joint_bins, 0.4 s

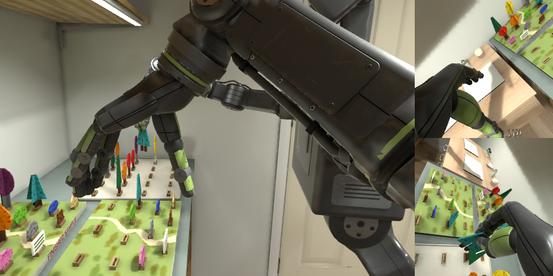R joints 88 46 -66 68 116 -83 -52, 559 -232 1082, 3 13 -99, 24 96 14, 0, tips 15 40 123, 23 53 125, 6 51 125, -10 42 56, -22 42 51. L joints 113 89 -75 126 -89 92 -143, 359 360 1141, 0 0 -100, -100 0 0, 96, tips 15 12 123, 21 -106 124, 4 -106 125, -13 -107 122, -28 -104 102. Torso joints 409. Base. Camera 239 682 1282, 12 -96 -24, -99 -13 2

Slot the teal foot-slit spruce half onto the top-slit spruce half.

129 93 126 122 137 114 109 0 128 128 128 128 128 128 128 128 128 128 128 128 128 128 128 128 128 128 128 128 128 128 255 128 128 128 128 128 128 128 128 128 128 128 128 128 128 128 128 128 128 128
